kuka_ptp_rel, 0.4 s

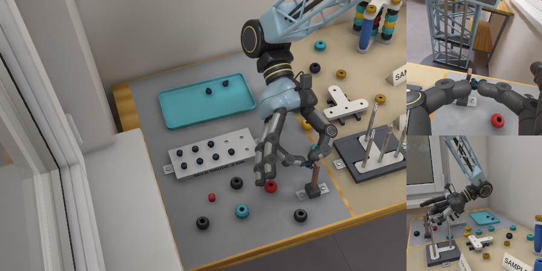R joints -4 57 20 91 3 98 -80, 501 208 872, -91 -6 -41, -14 98 16, 7, tips 0 -16 158, 30 95 176, 0 14 160, -30 95 176. Torso joints 449. Base. Camera -47 462 1715, 62 -6 -78, -19 -98 -8

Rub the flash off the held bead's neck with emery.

PTP_REL {A1 0.02, A2 -0.38, A3 0.15, A4 -0.16, A5 0.14, A6 0.50, A7 0.17}
GRIP(0.0)
